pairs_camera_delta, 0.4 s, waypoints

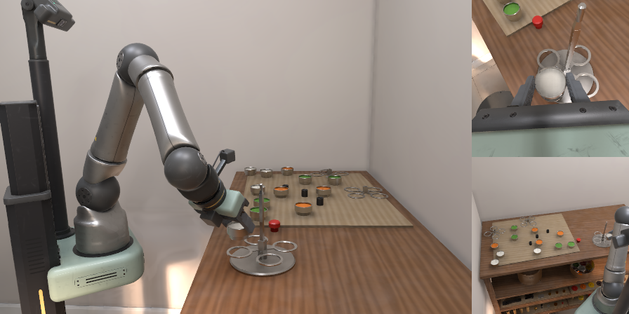R 5 149 844, 43 57 70, 82 9 -57, 52. Base. Camera 406, -3 -98 -19

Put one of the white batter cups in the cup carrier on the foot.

position x=+1 y=+35 z=+7 rotation rx=+0.1 ry=+0.0 rz=+0.1 grip=-8 | base forward=+0 left=+0 turn_left=+0.0
